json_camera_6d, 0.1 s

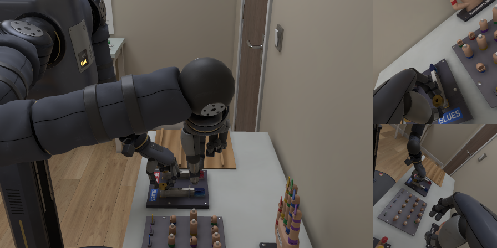R 15 79 656, 0 89 45, 6 -45 89, 30, tips 15 25 124, 24 69 126, 6 70 126, -10 40 66, -22 39 59. L -69 176 1098, -1 89 45, -100 4 -9, 20, tips 15 -29 125, 23 -64 126, 6 -64 125, -10 -40 66, -21 -39 60. Camera 699, 0 -89 -45
{"right": {"position": [0.015, 0.079, 0.656], "rotation": [-0.998, -0.031, 0.051, 0.060, -0.451, 0.891], "gripper": 0.030, "thumb": [0.015, 0.025, 0.124], "index": [0.024, 0.069, 0.126], "middle": [0.006, 0.070, 0.126], "ring": [-0.010, 0.040, 0.066], "little": [-0.022, 0.039, 0.059]}, "left": {"position": [-0.069, 0.176, 1.098], "rotation": [0.094, 0.450, -0.888, -0.996, 0.036, -0.087], "gripper": 0.020, "thumb": [0.015, -0.029, 0.125], "index": [0.023, -0.064, 0.126], "middle": [0.006, -0.064, 0.125], "ring": [-0.010, -0.040, 0.066], "little": [-0.021, -0.039, 0.060]}}

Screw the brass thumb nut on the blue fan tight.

{"right": {"position": [0.015, 0.079, 0.656], "rotation": [-0.998, -0.031, 0.051, 0.060, -0.450, 0.891], "gripper": 0.030, "thumb": [0.015, 0.025, 0.124], "index": [0.024, 0.069, 0.125], "middle": [0.006, 0.069, 0.125], "ring": [-0.010, 0.040, 0.066], "little": [-0.021, 0.039, 0.059]}, "left": {"position": [-0.069, 0.176, 1.098], "rotation": [0.094, 0.449, -0.888, -0.996, 0.036, -0.087], "gripper": 0.005, "thumb": [0.015, -0.031, 0.124], "index": [0.023, -0.062, 0.125], "middle": [0.007, -0.063, 0.125], "ring": [-0.010, -0.040, 0.066], "little": [-0.021, -0.039, 0.060]}}
